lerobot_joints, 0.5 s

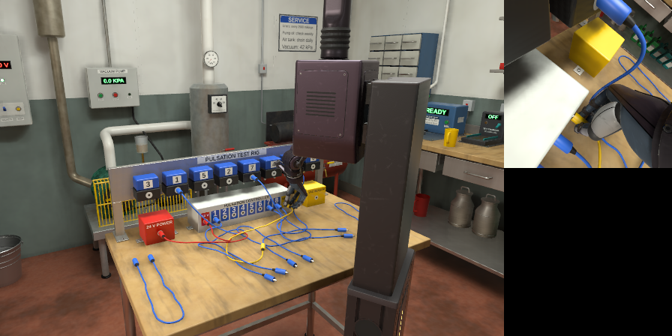R joints 61 71 -119 101 -133 53 -3, 318 -395 864, 30 26 -92, -42 -82 -37, 8, tips 15 23 105, 20 44 106, 3 44 106, -10 39 103, -23 40 92. Torso joints 835. Base. Camera -225 844 1414, 48 -83 -28, -86 -50 0
{"j1.pos": 61.4, "j2.pos": 71.2, "j3.pos": -118.9, "j4.pos": 100.7, "j5.pos": -132.6, "j6.pos": 52.6, "j7.pos": -2.8, "grip.pos": 10, "thumb_x.pos": 15.2, "thumb_y.pos": 23.1, "thumb_z.pos": 105.3, "index_x.pos": 20.0, "index_y.pos": 44.0, "index_z.pos": 106.1, "middle_x.pos": 3.3, "middle_y.pos": 43.9, "middle_z.pos": 105.5, "ring_x.pos": -10.4, "ring_y.pos": 39.4, "ring_z.pos": 102.7, "little_x.pos": -23.4, "little_y.pos": 39.6, "little_z.pos": 91.8, "t1.pos": 834.7, "forward.pos": 0.0, "left.pos": 0.0, "turn_left.pos": 0.0}

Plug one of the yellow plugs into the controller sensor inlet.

{"j1.pos": 61.6, "j2.pos": 70.9, "j3.pos": -118.8, "j4.pos": 99.6, "j5.pos": -131.9, "j6.pos": 52.3, "j7.pos": -3.7, "grip.pos": 0, "thumb_x.pos": 14.7, "thumb_y.pos": 47.3, "thumb_z.pos": 97.0, "index_x.pos": 16.9, "index_y.pos": 32.0, "index_z.pos": 100.9, "middle_x.pos": 3.8, "middle_y.pos": 37.3, "middle_z.pos": 102.2, "ring_x.pos": -10.4, "ring_y.pos": 37.6, "ring_z.pos": 101.5, "little_x.pos": -23.5, "little_y.pos": 39.5, "little_z.pos": 91.8, "t1.pos": 834.7, "forward.pos": 0.0, "left.pos": 0.0, "turn_left.pos": 0.0}
